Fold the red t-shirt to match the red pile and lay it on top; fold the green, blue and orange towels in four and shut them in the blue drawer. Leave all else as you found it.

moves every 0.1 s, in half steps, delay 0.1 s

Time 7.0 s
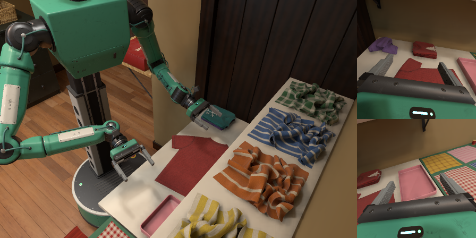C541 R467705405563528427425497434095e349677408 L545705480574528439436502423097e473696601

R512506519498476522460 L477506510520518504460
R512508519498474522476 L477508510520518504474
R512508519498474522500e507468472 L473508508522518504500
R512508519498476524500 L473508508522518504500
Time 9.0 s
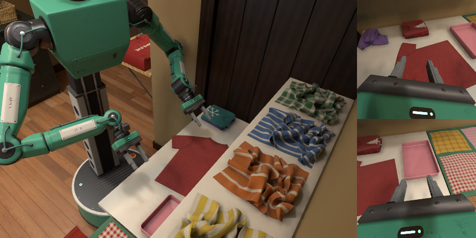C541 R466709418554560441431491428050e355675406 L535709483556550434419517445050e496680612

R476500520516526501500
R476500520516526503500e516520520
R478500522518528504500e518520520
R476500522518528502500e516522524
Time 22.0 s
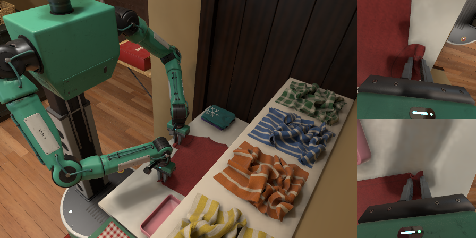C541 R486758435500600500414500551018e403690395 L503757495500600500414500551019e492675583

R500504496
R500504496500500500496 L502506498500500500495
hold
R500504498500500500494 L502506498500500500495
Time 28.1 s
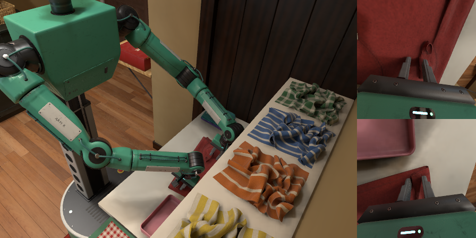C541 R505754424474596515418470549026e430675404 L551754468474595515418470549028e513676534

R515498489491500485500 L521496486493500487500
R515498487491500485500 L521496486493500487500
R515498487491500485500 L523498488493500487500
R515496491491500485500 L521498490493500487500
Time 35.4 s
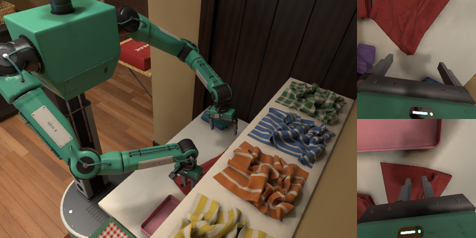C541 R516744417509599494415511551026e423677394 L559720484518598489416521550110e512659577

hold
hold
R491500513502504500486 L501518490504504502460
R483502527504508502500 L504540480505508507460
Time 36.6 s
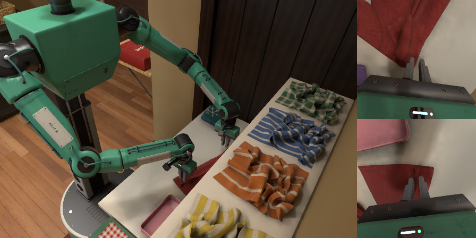C541 R509747430502600499424502565012e420682400 L563743474503600497422504563012e515670553

R488512517 L503534484504506504500
R493518505502502502500 L501524494
R496518500 L498518500
R498520500 L496520502
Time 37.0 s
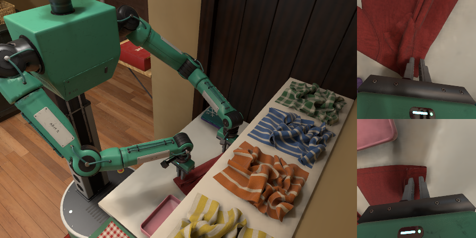C541 R507750433500600500426500568012e420683402 L564750471500600500424500565012e515672547

R498520500 L498520502
R498518500 L498518500
R496510500 L496510500
R496502500
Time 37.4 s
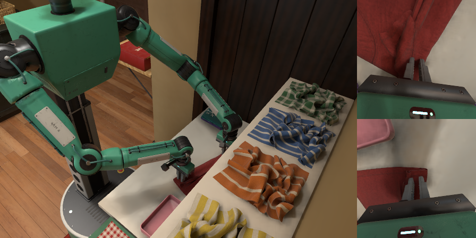C541 R507755433499600500426500568012e420684404 L564755471500600500424500565012e514674546

hold
R498498500
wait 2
R498500500 L498500500
R498502500
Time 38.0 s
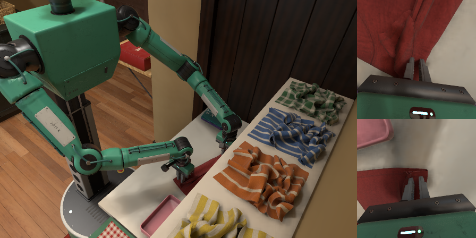C541 R507755433500600500426500568012e420684404 L564755471500600500424500565012e514674546

L498500500
hold
hold
hold
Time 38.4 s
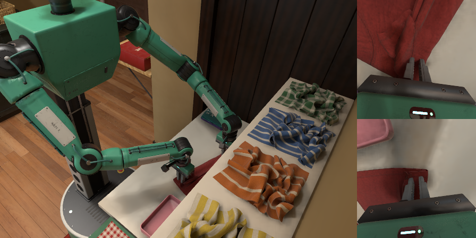C541 R507755433500600500426500568012e420684404 L564755471500600500424500565012e514674546

hold
hold
L496496500
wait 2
R496500500 L498498500
R498502500 L498500500
L498500500
hold
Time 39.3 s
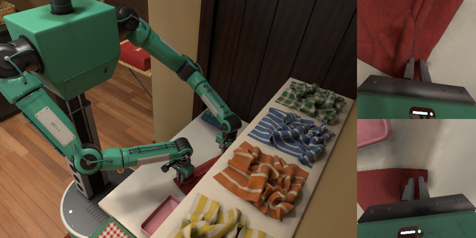C541 R507756433500600500426500568012e420684404 L564756471500600500424500565012e514674546

hold
R496500500 L496500500
R496502500
L498500500
hold
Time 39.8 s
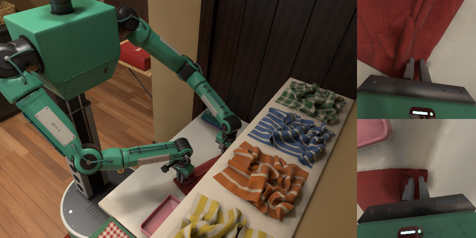C541 R507756433500600500426500568012e420684404 L564756471500600500424500565012e513674546

hold
hold
R498500500 L498500500
R498502500
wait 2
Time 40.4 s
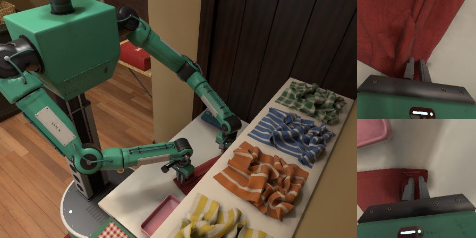C541 R507757433500600500426500568012e420684405 L564756471500600500424500565012e513674545

hold
R498500500 L498500502
R498502500 L498502502
L496502500
hold
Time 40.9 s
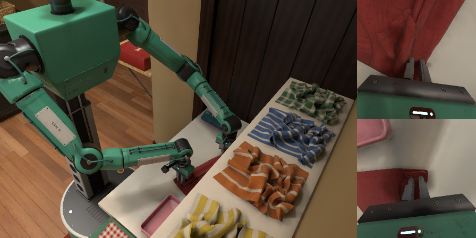C541 R507757433500600500426500568012e421684405 L564757471500600500424500565012e513674545

hold
hold
R496502500
hold
R498502498
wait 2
R496502500 L498500500
L496500502
R494502499 L491500505500498500500
R492504501500496500500e501496494 L487502509500496500500
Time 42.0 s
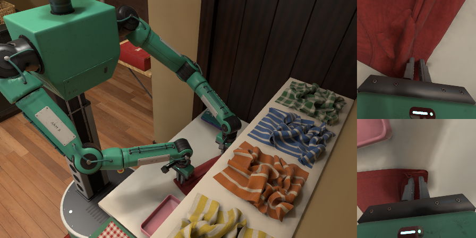C541 R507757433500600500426500568012e420684405 L564757471500600499424501565012e513674546

R488504501 L483502510500496500500
R488504501500496500500 L481500512500496500500
R486504501500494500500 L479502514502496500500
R486504501500494500500 L477502514502496500500
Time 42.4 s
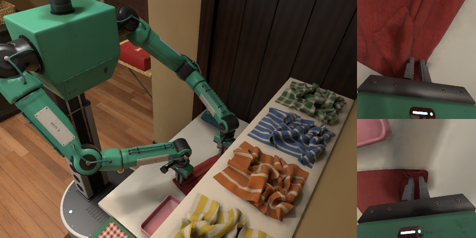C541 R506757433500600500424501565012e419684403 L561757474500600499422501563012e512675550

R484504501500494500500 L476500516500494500500
R484504502500492500500 L474502518500494500500
R484504502500492502500 L472502517500494500500
R482504502502492502500 L472500517500494502500
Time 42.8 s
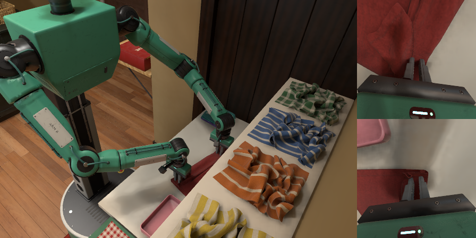C541 R503757434501600499420501560012e417685402 L555757478501600500419501559012e510675555

R482504502502492500500 L470502519500494502500
R482504500500490500500 L468502519500492500500
R480504502500490502500 L466502519500492500500
R480504502500490502500 L466502521502492500500
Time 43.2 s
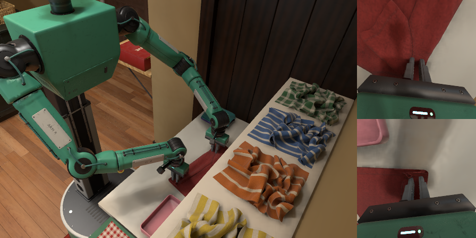C541 R501757434501600500417501555012e415686400 L550757481501600499416501555012e508675561

R480504502500490500500 L466502521502492500500
R480504502500492500500 L464502519500492500500
R480504504500492502500 L464502519500494500500
R482504504502490502500 L464502519500494502500
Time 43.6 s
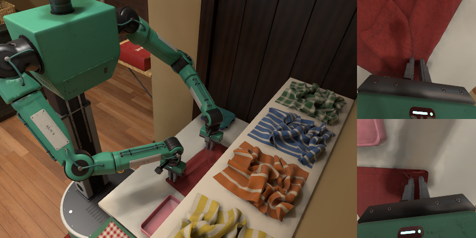C541 R497757435501600499413501550012e413687399 L544757485501600500413501550012e505674567

R482504502502490500500 L464502519500492502500
R482504502500490500500 L466502519502492500500
R480504502500490502500 L466502517502492500500
R482504502500492502500 L466502515500494500500
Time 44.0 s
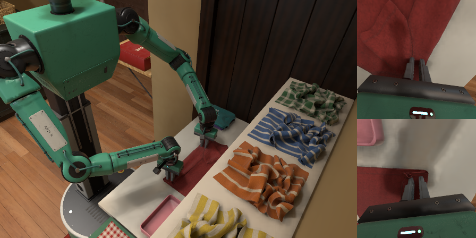C541 R494757436501600500410501543012e411687397 L537757489501600500411501545012e502674572

R482504502500492500500 L466502515500494500500
R482504502500492500500 L466502515500494500500
R484504502500492500500 L469502513500494502500
R486504501502494502500e499496492 L471502513500494502500
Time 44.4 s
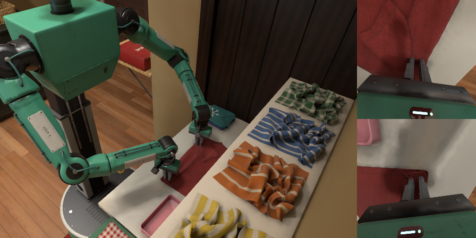C541 R491757437501600499407501537012e409688396 L530757493500600499408501540012e500673577

R486504501502494502500 L475502512502494500500
R486504501500494500500 L475502510502496500500
R486504501500494500500 L477502508500496500500
R488504501 L479502508500496500500
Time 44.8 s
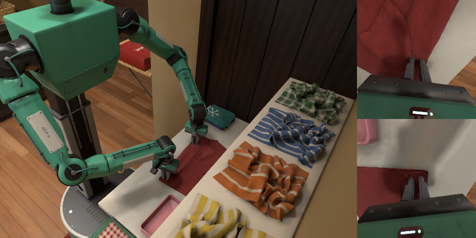C541 R489757437501600500406501533012e408688394 L526757495500600500407500537012e498672580

R490504501500496502500 L481502508
L486502505500498500500
R494504499
hold
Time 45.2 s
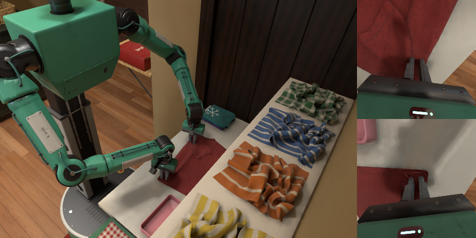C541 R488757437500600500405500531012e407688394 L523757496501600500406501535012e497672581

hold
R494488499500502500500 L496486500500502500500
R494470499500506500500 L496468500500504500500
R498460498500506500500 L498460500500504500500
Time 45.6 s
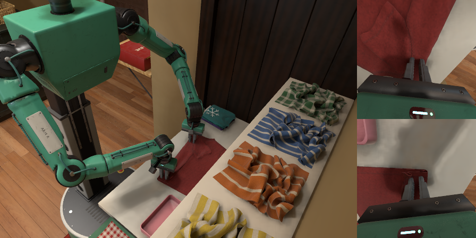C541 R488755438500600500406500533012e407688393 L523754496501600500407501537012e498671582

R500460496500506500515 L500460498500504500515
R515474487500508500500 L522472482500506500500
R532488479500508500500e526484500 L546484464500508500500
R541494474500508500500e532482501 L556492455500508502500
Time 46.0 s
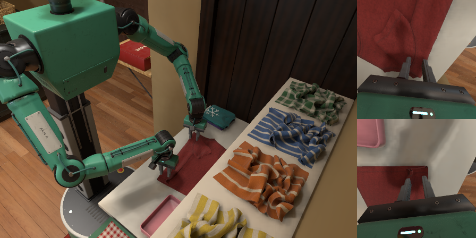C541 R492749435500600500407500538027e409686392 L528748492501600499409501541027e502670579

R541494472500510500500 L558492457500506500500
R539492473500510500500 L556490457500506500500
R536492475500508500500 L554490459500508500500
R539492473500508498500 L554490459500508498500
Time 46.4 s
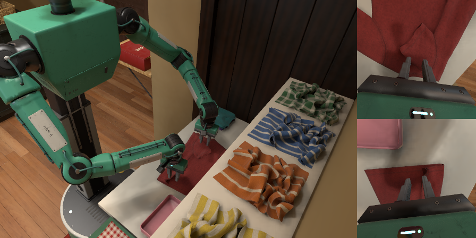C541 R501748429499600500410500544027e416682394 L541747483500600500411500546027e507672567

R539492473500510498500 L554492457500506498500
R539494471500510500500 L556492457500506500500
R539494473500508500500 L554492459500506500500
R534498477e533476509 L550498464
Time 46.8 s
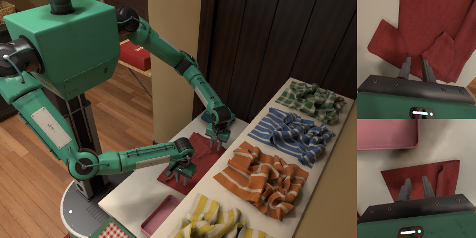C541 R511747422499600500414499551027e422679396 L555746472499600500414499551027e512673555

R530502479e531478509 L545504470
R528506481e529480513 L543506472
R528506483 L541508472
R528506483 L541508472
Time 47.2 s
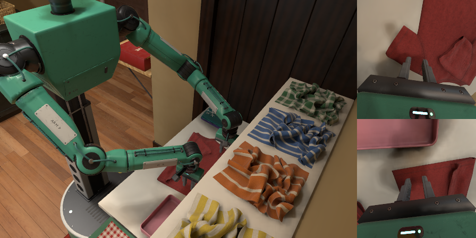C541 R517748418500600500414500551027e428675398 L564747467499600500414499551027e515673544

R526506480 L543508474
R528504481 L543508474
R526504482 L539508473
R513502489 L522502484
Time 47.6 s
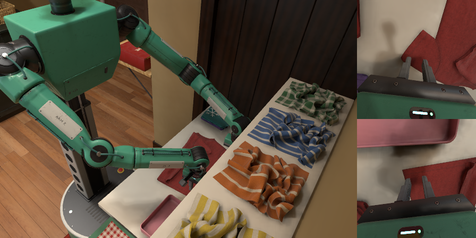C541 R524750414499600500414500551027e435670403 L574750460500600500414500551027e517672531

hold
hold
L496496500
hold
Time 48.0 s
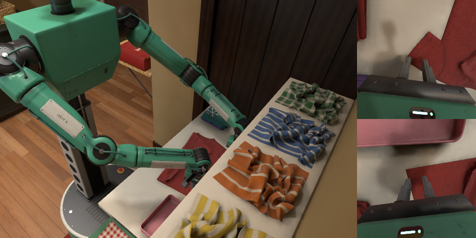C541 R524750414500600500414500551027e435670403 L575750460500600500414500551027e517671530

hold
L500498500
L500498500
hold
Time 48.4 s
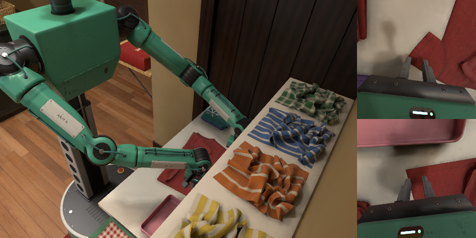C541 R524750414500600500414500551027e435670403 L575750460500600500414500551027e517671530

hold
R498506498 L498506500
R500516496 L498514500
R502518496 L500518500
R504518498 L500518500
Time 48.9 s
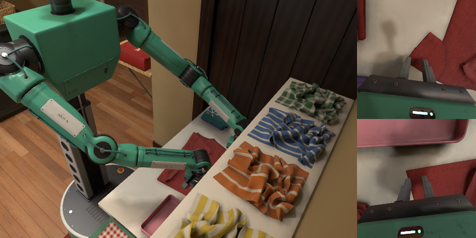C541 R525753413500600500414500551027e437669406 L576753460500600500414500551027e517672528

R502518498 L498516500
R500514498 L498514500
R498506498 L498508502
hold
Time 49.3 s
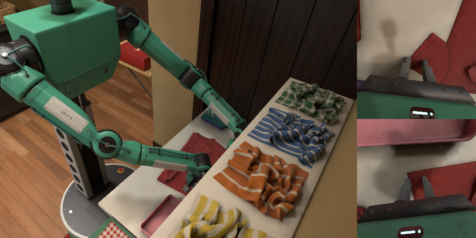C541 R526757413500600500414500551027e439667409 L576757460500600500414500551027e516672526

R496498500
hold
hold
hold
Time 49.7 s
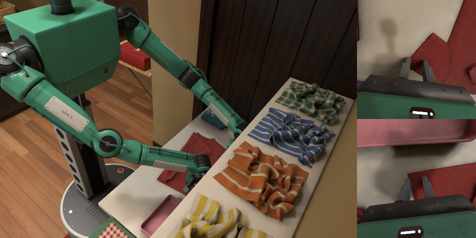C541 R526758412500600500414500551027e439667410 L576757460500600500414500551027e516673526

hold
R496494502
R494494501 L498496502
hold
hold
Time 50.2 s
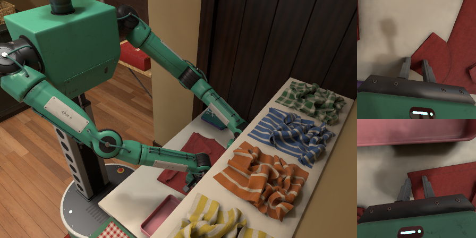C541 R526757413500600500414500551027e439668409 L576757460500600500414500551027e516672526

L496496500
hold
hold
R496500500 L498500500
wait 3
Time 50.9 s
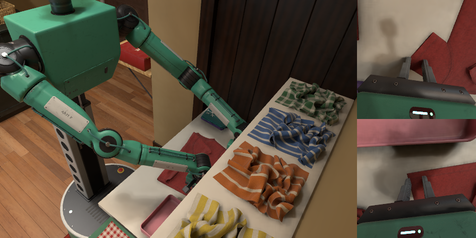C541 R526758413500600500414500551027e439668409 L576757460500600500414500551027e516673526

R496498500 L496500502
R496500500 L496502502
hold
hold
R496500500
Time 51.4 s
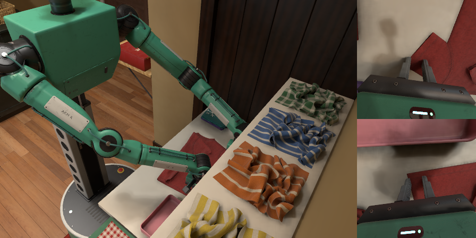C541 R526758413500600500414500551027e439667410 L576757460500600500414500551027e516673526

R496502500
hold
R496502500500502498497 L498500500
R496502500500502498490
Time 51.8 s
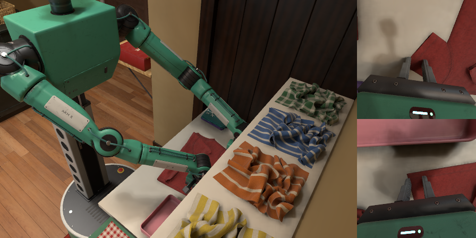C541 R526758413500600500414500551025e440667410 L576757460500600500414500551027e516673526

R494502499500500500500
R494502499500500500509
hold
hold
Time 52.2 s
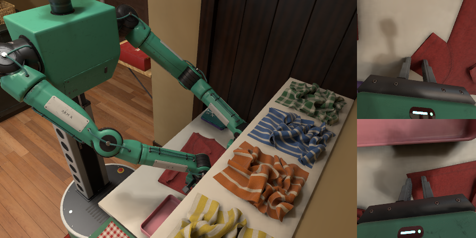C541 R526758413500600500414500551027e439667410 L576757460500600500414500551027e516673526

hold
R494502499500500500496 L496500502500500500495
R492502501500500500490 L494500501500500500490
R492502501500500500496 L494500501
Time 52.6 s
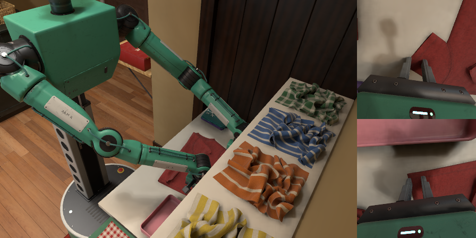C541 R526758413500600500414500551017e439668410 L576757460500600500414500551017e516673526

R492502501500500500497 L494500501500500500497
R490502501 L494500503
R490502501500500500497 L494500503500500500497
R490502501
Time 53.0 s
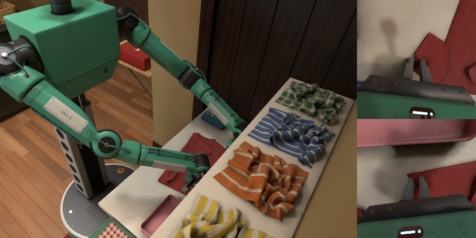C541 R525758413500600500414500551011e438669409 L575757461500600500414500551012e516673527

R490502501500500500494 L494500503500500500494
R488502503500500500494 L489500505500500500494
R486502503 L487502505
R488502503
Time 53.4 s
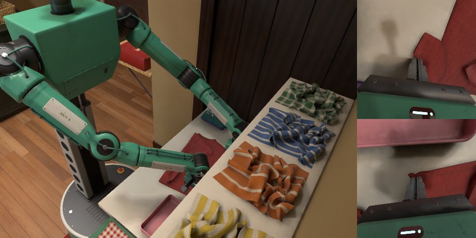C541 R524758414500600500414500551004e436670407 L574757461500600500414501551002e515673529

L494500501
hold
hold
R492498499498500498500 L487490505500500498500
R490492501496500496500 L481478510498502496500
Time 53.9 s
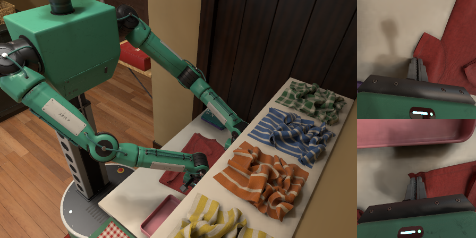C541 R524758414500600500414500551004e435671407 L573757461500600500414501551002e515674531

R490490503496500496500 L477470512496502496500
R490488503498500496500 L477470512496500496500
R490486501498500496500 L477472512496500496500
R490488503497500494500 L477474512498500496500
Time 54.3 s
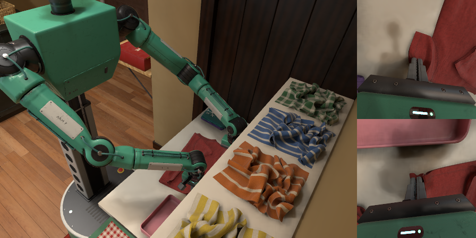C541 R522756415504600498414504551003e431674403 L569752464504600497414505551002e514674541

R490488503497500494500e488504483 L477474512499500494500
R488488503497500494500 L477472514497500494500
R490488503497500494500 L475472512497500494500
R489490505497500494500 L475474514497500494500
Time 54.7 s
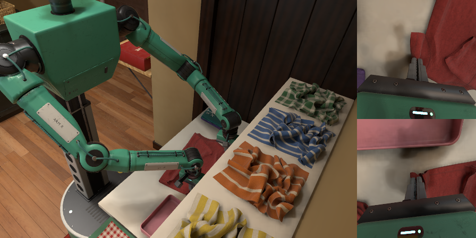C541 R520754415508600495415510551003e427676399 L564746467509600495414510551002e513673550

R489488505497500494500 L475472514497500494500
R488488503497500494500 L475470514495500493500
R488486503497500494500 L473468514495500493500
R486486505495500491500 L473468514497500494500
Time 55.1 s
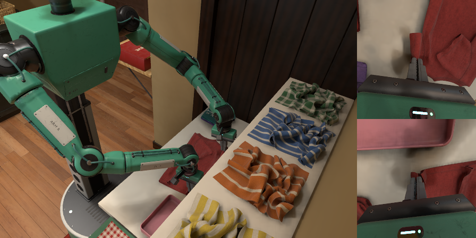C541 R519751416513599492415515551003e423678396 L559740470514599492415516550002e511672559

R485488507495500491500 L472470516497500494500
R487490505495500491500 L472472516495500491500
R487490505495500491500 L470476515495500491500
R487490507495500491500 L473480514495500491500
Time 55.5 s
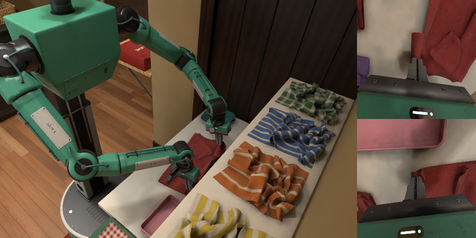C541 R516749418519597488416523550003e418680393 L553734474520597488416523550002e509669568

R489494505495500491500 L473486514495500491500
R490496503495500491500 L473492514495500491500
R490498503495500489500 L472498516497500490500
R492498503495500489500 L472506516495500489500
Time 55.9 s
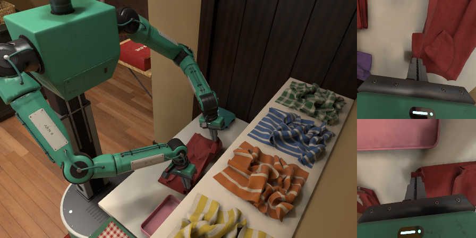C541 R514748419526595484418530549003e414682392 L548732477526595484418530548002e507668575

R492500503495500489500e491502493 L472512516495500489500
R492502503493500489500 L472516516495500489500
R492502501493500489500 L473522514493500489500
R492502503495500489500 L473524514493500489500
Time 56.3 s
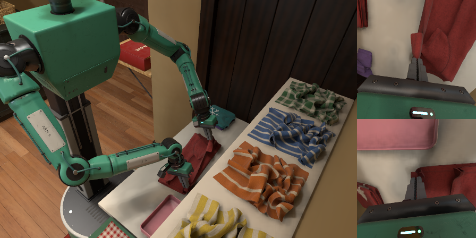C541 R513749420533592480421539547003e411684391 L542735480533592480421539547002e502668581

R494504501495500489500 L475524514495500489500
R494504501493500489500e483516510 L475524514495500489500
R494504501493500489500e478522516 L477524512493500489500
R494504503495500489500 L479522512493500489500
